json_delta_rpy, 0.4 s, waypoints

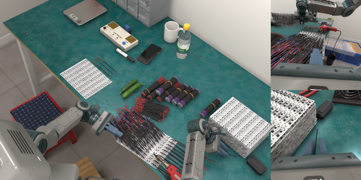R 514 -685 16, -10 -69 -72, -99 14 0, 18. L 570 -215 21, -43 -88 -22, -90 44 0, 0. Camera -274 -294 1405, 62 1 -78, 5 -100 2

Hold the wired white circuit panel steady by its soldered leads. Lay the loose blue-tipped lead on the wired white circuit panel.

{"right": {"position": {"x": 0.2, "y": 0.0, "z": -3.9}, "rotation": {"roll": 0.1, "pitch": 0.0, "yaw": 0.0}, "grip": 0.01}, "left": {"position": {"x": 0.3, "y": -0.6, "z": -1.4}, "rotation": {"roll": 0.2, "pitch": 0.1, "yaw": 0.0}}}
